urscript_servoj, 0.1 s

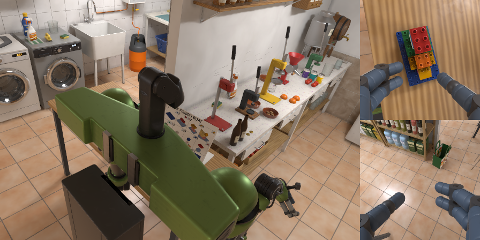R joints -1 8 131 -7 -81 129, 576 -306 389, 40 -59 -70, -84 -54 -2, 43, tips 0 -30 145, 12 30 146, -12 30 146. L joints 53 12 87 36 -66 101, 470 644 138, 17 33 -93, 96 -25 9, 49, tips 0 33 145, 12 -32 146, -12 -32 146. Torso joints 816. Base. Camera -315 -373 1259, 63 52 -58, 70 -71 12
servoj([-0.0215, 0.1428, 2.2811, -0.1250, -1.4087, 2.2509]) # right
rq_move(168) # right
set_thumb([0.000, -0.030, 0.145]) # right
set_index([0.012, 0.030, 0.146]) # right
set_middle([-0.012, 0.030, 0.146]) # right
servoj([0.9165, 0.2161, 1.5247, 0.6369, -1.1454, 1.7636]) # left
rq_move(157) # left
set_thumb([0.000, 0.033, 0.145]) # left
set_index([0.012, -0.032, 0.146]) # left
set_middle([-0.012, -0.032, 0.146]) # left
set_torso([0.816])
set_base([0.000, 0.000, 0.0000])

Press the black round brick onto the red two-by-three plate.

servoj([-0.0246, 0.1436, 2.2787, -0.1271, -1.4073, 2.2525]) # right
rq_move(169) # right
set_thumb([0.000, -0.031, 0.145]) # right
servoj([0.8608, -0.0233, 1.7389, 0.7181, -1.1226, 1.4961]) # left
rq_move(156) # left
set_thumb([0.000, 0.034, 0.145]) # left
set_index([0.012, -0.033, 0.146]) # left
set_middle([-0.012, -0.033, 0.146]) # left
